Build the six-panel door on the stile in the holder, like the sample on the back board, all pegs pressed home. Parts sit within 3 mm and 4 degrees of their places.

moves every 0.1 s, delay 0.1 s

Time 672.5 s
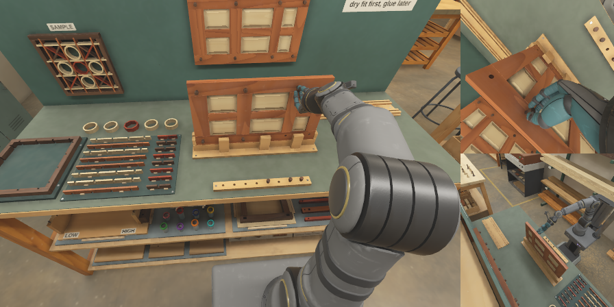C548 R555590398488495599497600505005t512529604i520546605m505547605e539547277 E495548

R500500509499501520500m499491496
R500500508499501515500
R500500505499500509500
Ri498494498
R500500503
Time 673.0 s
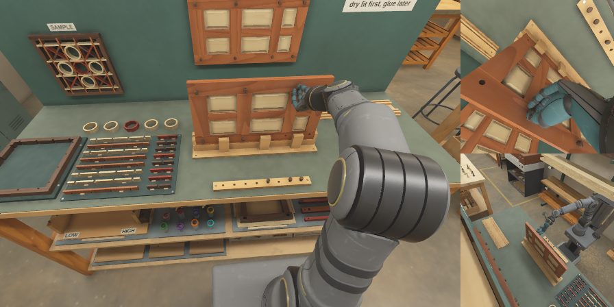C548 R555590400490494599476597503004t512529604i520545604m505546605e540547280 E495548

hold
hold
R500500501t501508498i499496499m500495498
R501500500t500499500i500499500m500499500
R501500499i500501500m500501500
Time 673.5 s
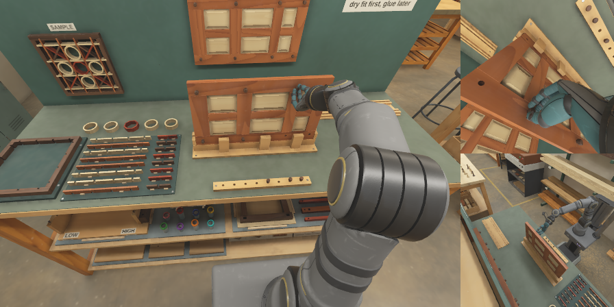C548 R555590400490494599476597503006t512528604i521546605m505547606e540547280 E495548

R501500497t500499500i500502500m500502500
R501500491t500499500i500503500m500502500
R502501483t500498500i500503500m500503500
R501502475499497497500t500492500i500509500m500509500
R501506471497492492500t500494500
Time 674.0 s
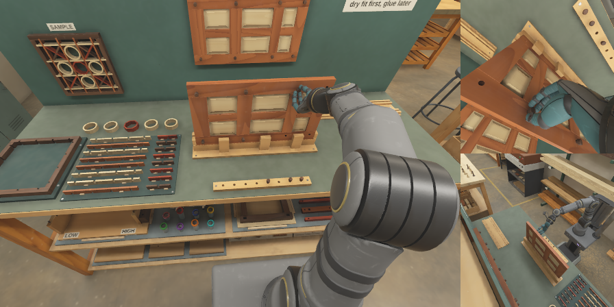C548 R555590395490494599477597503014t512525604i521551605m505552606e540546276 E495548

R498513472494484483500t500496500
R496519475491476475500
R494523478489470470500
R493526479488468467500
R492528479488467466500
